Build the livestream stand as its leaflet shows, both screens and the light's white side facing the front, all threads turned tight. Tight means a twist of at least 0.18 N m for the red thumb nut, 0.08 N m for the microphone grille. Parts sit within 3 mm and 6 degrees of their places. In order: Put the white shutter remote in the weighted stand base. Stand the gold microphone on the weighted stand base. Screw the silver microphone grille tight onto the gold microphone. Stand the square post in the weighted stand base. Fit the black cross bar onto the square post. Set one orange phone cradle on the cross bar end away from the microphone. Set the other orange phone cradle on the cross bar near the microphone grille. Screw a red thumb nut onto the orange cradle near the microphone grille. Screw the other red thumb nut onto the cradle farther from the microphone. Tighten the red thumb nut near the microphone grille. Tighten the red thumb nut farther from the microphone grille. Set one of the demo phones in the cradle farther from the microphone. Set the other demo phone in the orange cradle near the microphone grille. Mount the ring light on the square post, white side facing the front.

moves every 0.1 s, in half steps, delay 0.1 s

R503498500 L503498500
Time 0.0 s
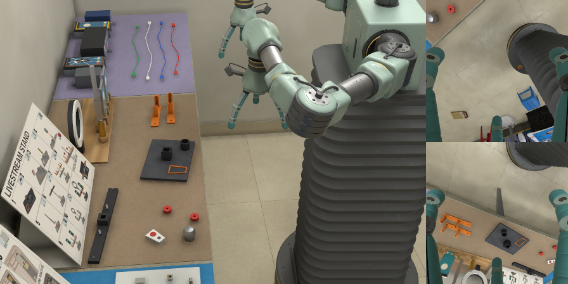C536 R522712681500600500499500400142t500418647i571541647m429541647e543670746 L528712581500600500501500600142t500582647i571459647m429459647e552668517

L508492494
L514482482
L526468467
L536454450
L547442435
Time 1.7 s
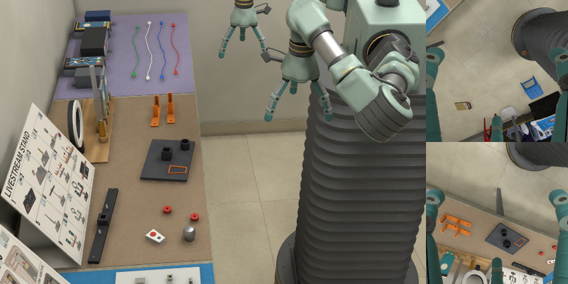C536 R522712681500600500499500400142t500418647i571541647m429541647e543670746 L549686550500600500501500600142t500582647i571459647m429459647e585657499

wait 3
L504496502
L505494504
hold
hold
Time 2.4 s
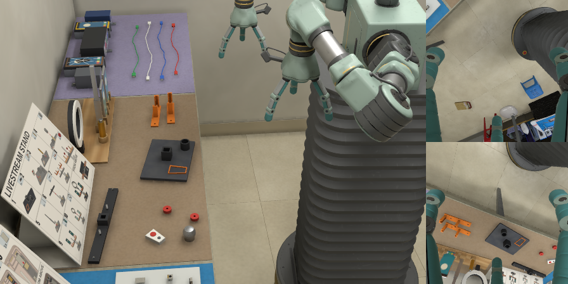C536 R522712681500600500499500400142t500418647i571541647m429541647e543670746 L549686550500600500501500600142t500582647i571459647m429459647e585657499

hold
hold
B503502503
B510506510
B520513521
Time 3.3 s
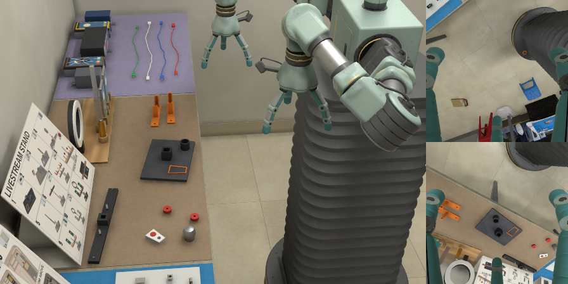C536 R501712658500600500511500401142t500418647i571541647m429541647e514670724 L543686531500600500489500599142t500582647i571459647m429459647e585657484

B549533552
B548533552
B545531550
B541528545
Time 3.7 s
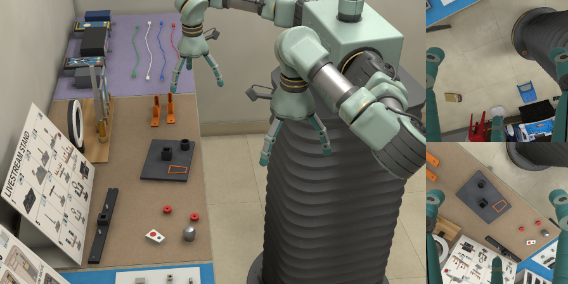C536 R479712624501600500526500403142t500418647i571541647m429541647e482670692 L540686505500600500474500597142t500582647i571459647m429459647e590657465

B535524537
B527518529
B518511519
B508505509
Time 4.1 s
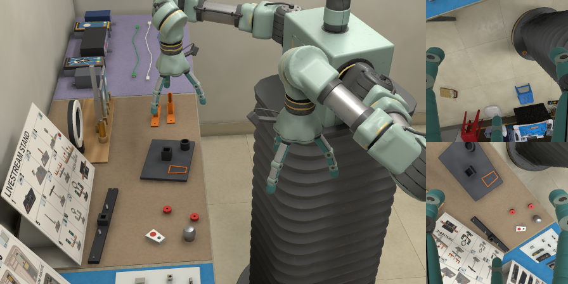C536 R469712602501600501535501406142t500418647i571541647m429541647e466669671 L540686489500600501465499594142t500582647i571459647m429459647e593657454

hold
hold
hold
hold
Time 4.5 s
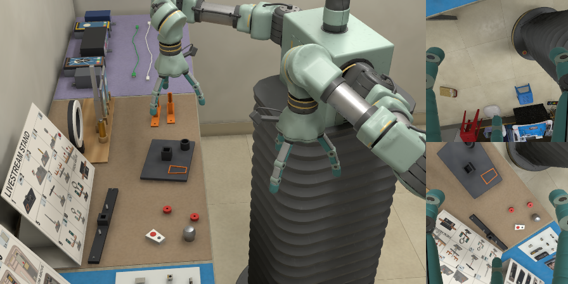C536 R470712603500600500535500406142t500418647i571541647m429541647e466670671 L542685491500600500465500594142t500582647i571459647m429459647e593657454

hold
hold
hold
hold
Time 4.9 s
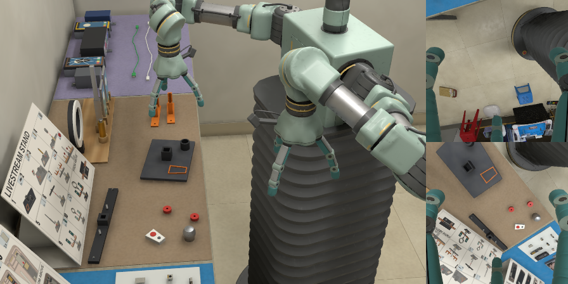C536 R469712601501600500535500406142t500418647i571541647m429541647e465670670 L540686489500600500465500594142t500582647i571459647m429459647e593657454

hold
hold
hold
hold
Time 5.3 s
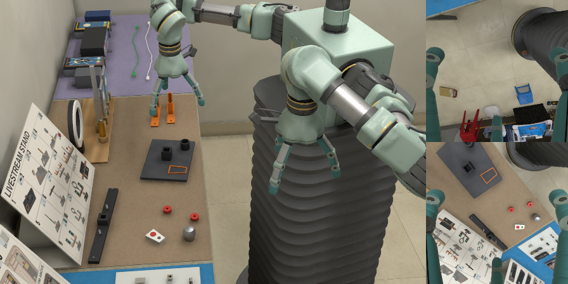C536 R469712602500600500535500406142t500418647i571541647m429541647e465670670 L541685490500600500465500594142t500582647i571459647m429459647e593657454

hold
R502506503e499510498 L502506503e497508500
R502520503e499524498 L502520503e497522500
R502534503e499538498 L502534503e497538500
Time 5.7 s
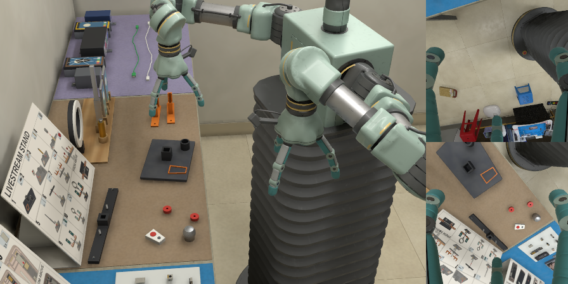C536 R469713602500600500535500406142t500418647i571541647m429541647e465671670 L541687490500600500465500594142t500582647i571459647m429459647e593658454

R502538503e499540498 L502536503e496542501
R501528502 L502526503
hold
hold
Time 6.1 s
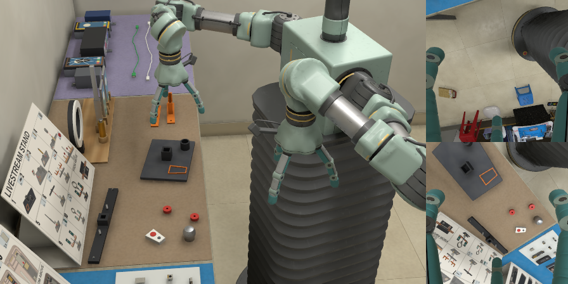C536 R469718602500600500535500406142t500418647i571541647m429541647e465676670 L541692490500600500465500594142t500582647i571459647m429459647e593663454

hold
hold
R502498503 L501498502
hold
R500502497t500506500i495497500m505497500
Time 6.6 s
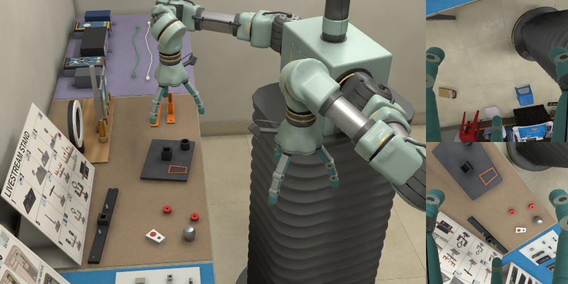C536 R469718602500600500535500406142t500418647i571541647m429541647e465676670 L541692490500600500465500594142t500582647i571459647m429459647e593663454

R497514482500496500500t500512500i490494500m510494500
R492530461500490500500t500511500i490494500m510494500
R486546439500484500500t500509499i491495499m509495499
R482560419500480500500t500506500i491495500m509495500
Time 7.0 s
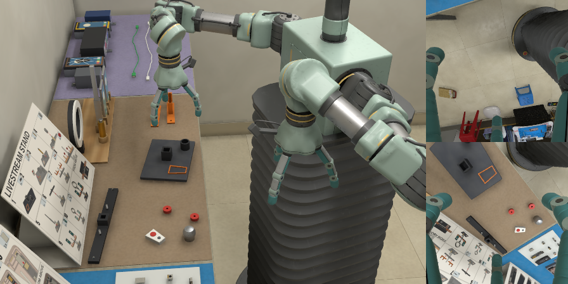C536 R468721598500600500538500407124t500430647i560535647m440535647e464678665 L541692490500600500465500594142t500582647i571459647m429459647e593663454

R480570406498478501500t500505500i490495500m510495500
R478576400498476501500t500506500i490494500m510494500
R479580397498474501500t500507500i490494500m510494500
R478580396498474501500t500508500i490494500m510494500
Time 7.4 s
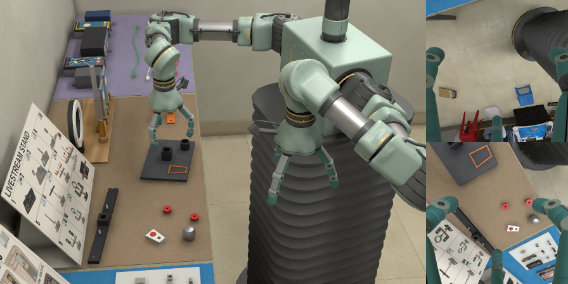C536 R464733583501600500549500413101t500438647i549528647m451528647e462685651 L541692489500600500465500594142t500582647i571459647m429459647e593663454

R478580396498474501500t500508500i490494500m510494500
R478580396498476501500t500508500i490494500m510494500
R478580396498476501500t500508500i490494500m510494500
R477582399498474501500t500508500i490494500m510494500
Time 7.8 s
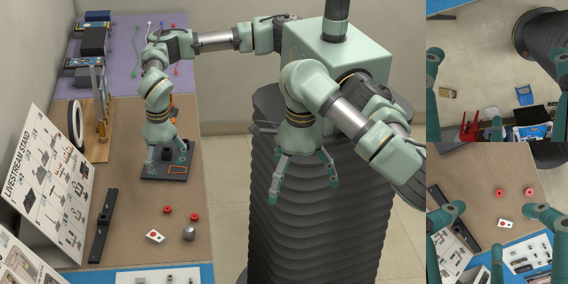C536 R461747565501600500561500421076t500448647i537521647m463521647e463691633 L541692489500600500465500594142t500582647i571459647m429459647e593663454

R478584403500474503500t500511500i495497500m505497500
R480588409500476503500t500512500i496498500m504498500
R483590424500476503500t500512500
R488590442498480501500t500505499i491495498m509495498
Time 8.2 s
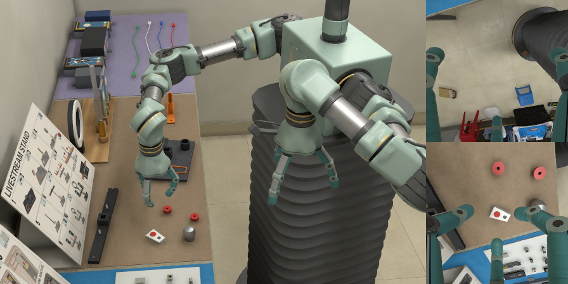C536 R457761549501600501572500431056t500461647i530517647m470517647e468699617 L541692489500600500465500594142t500582647i571459647m429459647e593663454

R493580466498484501500t500501500i499500500m501500500
R497562485498490501500t500502500
R499536496
R501516502i502501500m498501500
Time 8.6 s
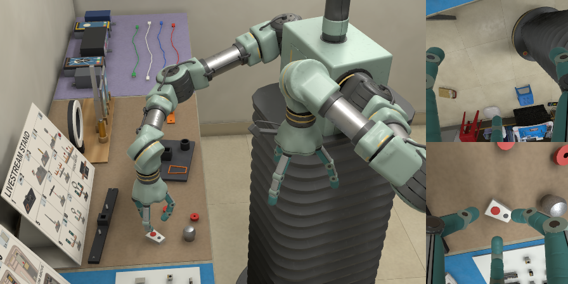C536 R456774542500600501578500437050t500465647i527516647m473516647e472705611 L541692489500600500465500594142t500582647i571459647m429459647e593663454

Ri501500500m499500500
hold
hold
hold
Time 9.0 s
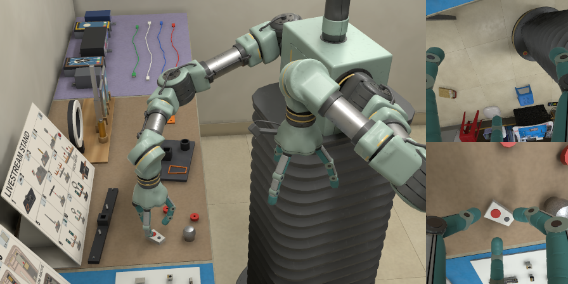C536 R456775542500600500578500437050t500467647i528516647m471516647e472706610 L541692489500600500465500594142t500582647i571459647m429459647e593663454

hold
R501494504
R502494506
hold
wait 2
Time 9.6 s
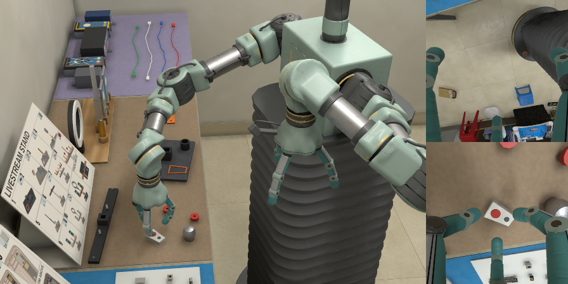C536 R456775543500600500578500437050t500467647i528516647m471516647e472705611 L541692489500600500465500594142t500582647i571459647m429459647e593663454

R500510500
R500522497
R500538497500498500500
R502544499
R501544502
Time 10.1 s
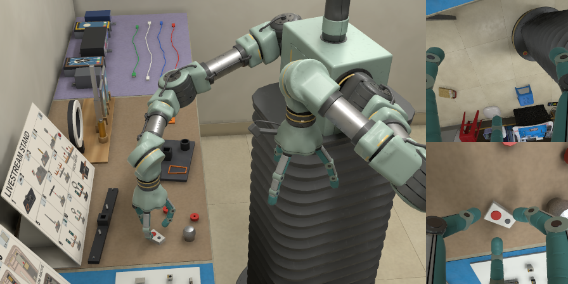C536 R455779542500600500578500438050t500467647i528516647m471516647e473708609 L541692489500600500465500594142t500582647i571459647m429459647e593663454

R502534503498500501500
R502522503
hold
hold
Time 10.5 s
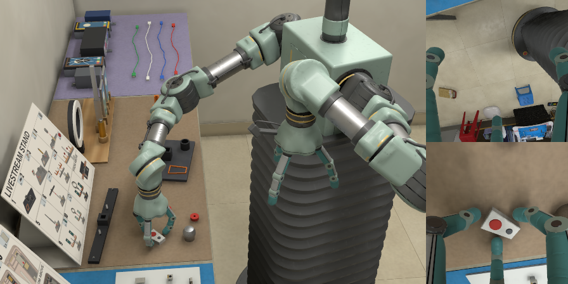C536 R456785542500600500578500438050t500467647i528516647m471516647e475711609 L541692489500600500465500594142t500582647i571459647m429459647e593663454

hold
Rt500508500i493496500m507496500
Rt500502499i498499499m502499499
Rt500506498i491495497m508495497
Rt500510497i485492495m514492495
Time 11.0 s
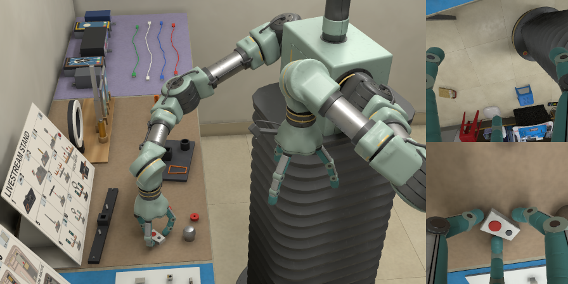C536 R456785542500600500578500438043t500471646i526515646m475514646e475711609 L541692489500600500465500594142t500582647i571459647m429459647e593663454

Rt500513496i483490494m516491494
hold
Rt500509497m513493495
hold
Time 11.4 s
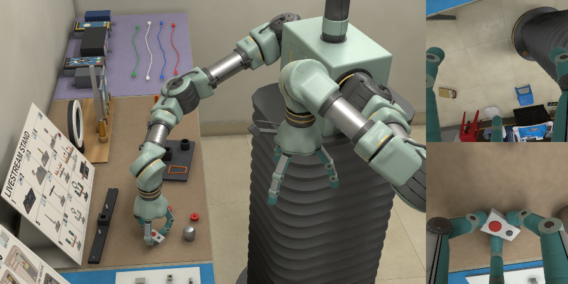C536 R456785542500600500578500438030t500476645i520511645m480511645e475711609 L541692489500600500465500594142t500582647i571459647m429459647e593663454

Ri487494494m513494494
hold
hold
R502482503
R502466506500498500500
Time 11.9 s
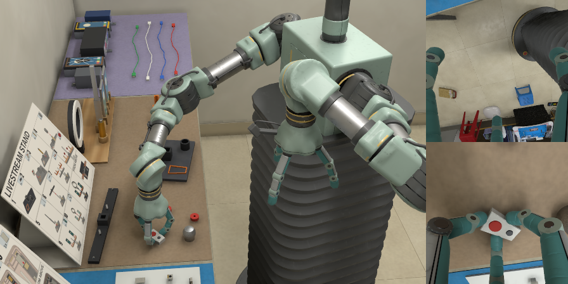C536 R456785542500600500578500438030t500477645i520511645m481511645e475711609 L541692489500600500465500594142t500582647i571459647m429459647e593663454

R503450515500494500500
R506444530500490500500
R512446558500486500500
R516450584500480500500
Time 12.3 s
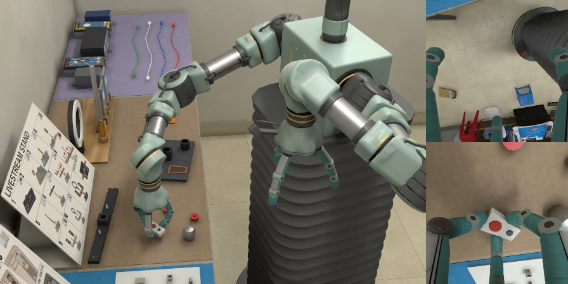C536 R456777545499600500581500442030t500477645i520511645m481511645e471706614 L541692489500600500465500594142t500582647i571459647m429459647e593663454

R519460609499476498500e464484611
R521466623499474498500e470488624
R523474629500474497500
R524478630502474499500
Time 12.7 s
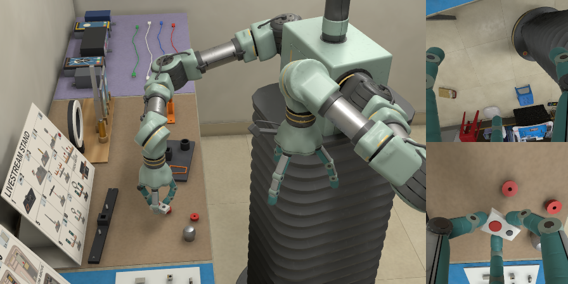C536 R459771564500600499588500453030t500477645i520511645m481511645e465704635 L541692490500600500465500594142t500582647i571459647m429459647e593663454

R524482630502472499500
R525484632500472500500
R523484633500472500500
R523484633500474500500
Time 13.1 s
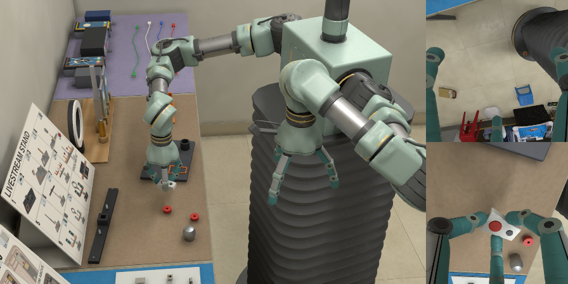C536 R462769585500600499595500468030t500477645i520511645m481511645e464701656 L541692489500600500465500594142t500582647i571459647m429459647e593663454

R522488631502474499500
R523496629502474499500
R521514615502474499500
R517532596500478500500i486495494m513495494
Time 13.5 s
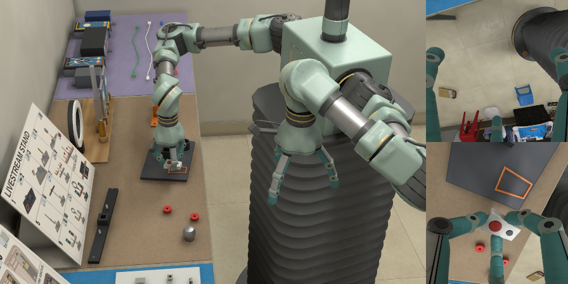C536 R465768606500600500598500482030t500477645i520511645m481511645e468698676 L541692490500600500465500594142t500582647i571459647m429459647e593663454

R513546564500482500500
R507548534500488500500
R504536512
R501518504
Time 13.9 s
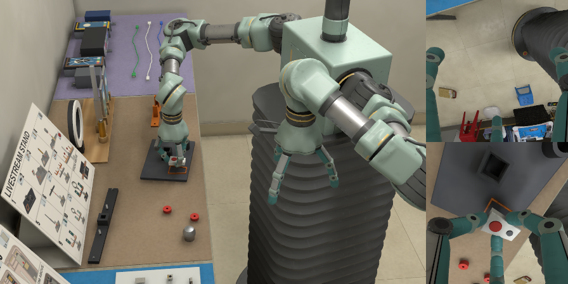C536 R467776614500600500600500490030t500477645i520511645m480511645e472701683 L541692490500600500465500594142t500582647i571459647m429459647e593663454

hold
hold
hold
R502500499
R502504496500498500500
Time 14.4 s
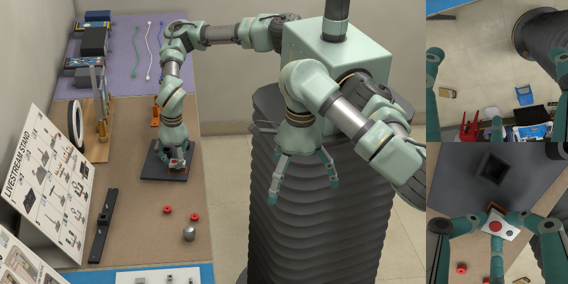C536 R467777614500600500600500491030t500477645i520511645m480511645e472701683 L541692490500600500465500594142t500582647i571459647m429459647e593663454

R502506496
R502510499
R501512502
R501514502
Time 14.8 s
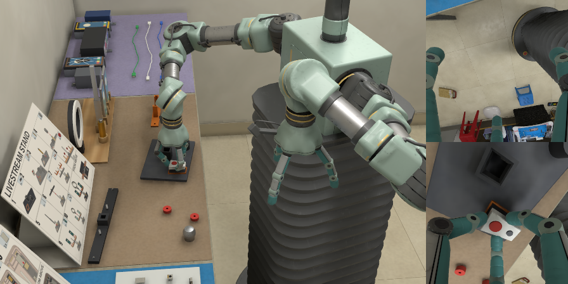C536 R467779613500600500600500492030t500477645i520511645m480511645e472702682 L541692490500600500465500594142t500582647i571459647m429459647e593663454

R501516502
R501514502
R501510502
hold
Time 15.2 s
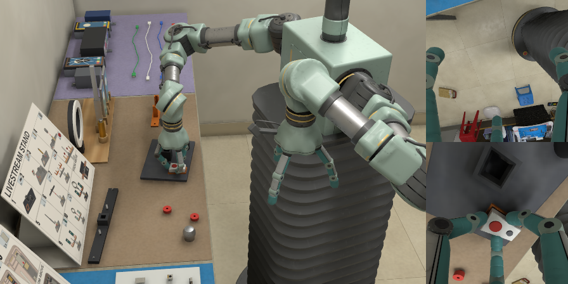C536 R467781613500600500600500492030t500477645i520511645m481511645e472704681 L541692490500600500465500594142t500582647i571459647m429459647e593663454

hold
Rt500506498i489496496m511496496
Rt500502500i496499499m504499499
Rt500499500i501500500m499500500
Rt500498500i502501500m498501500
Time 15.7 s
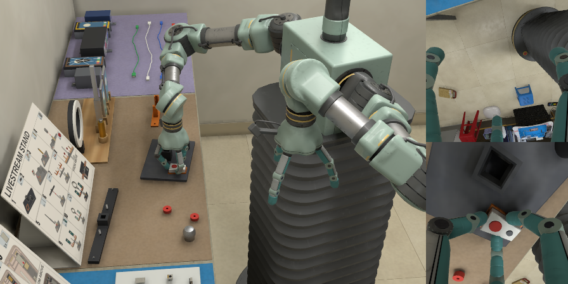C536 R467781613500600500600500491031t500476646i520511645m480511645e472704681 L541692490500600500465500594142t500582647i571459647m429459647e593663454

Rt500497499i503502500m497502500
Rt500496499i504502500m496502500
Rt500495501i507504502m495504501
Rt500495501i509505502m495503501
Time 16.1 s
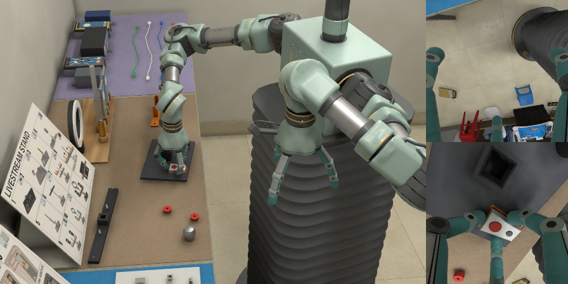C536 R467781613500600500600500491038t500472645i522513644m476513645e472704681 L541692490500600500465500594142t500582647i571459647m429459647e593663454

Rt500496501i505503501m496503501
hold
Rt500499501
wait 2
R501482502i500500501
